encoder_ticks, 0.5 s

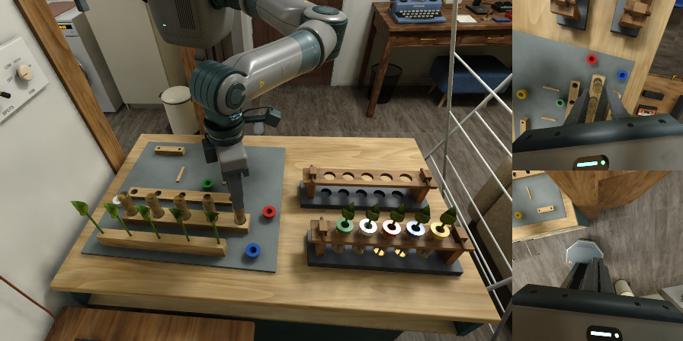R joints 127 38 -85 128 130 -93 92, 373 -141 1260, 0 0 -100, 0 -100 0, 2. L joints 85 56 -80 74 86 -95 -33, 668 512 1011, -1 0 -100, 76 65 -1, 41. Torso joints 749. Base. Camera 998 744 1485, -62 -33 -71, -43 90 -5
3490,2481,1078,3501,3523,987,3097,2,3012,2689,1143,2887,3023,967,1675,41,749,0,0,2048

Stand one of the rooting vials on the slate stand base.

3490,2481,1078,3502,3523,987,3097,6,2979,2689,1142,2888,3013,1000,1676,41,749,0,0,2048
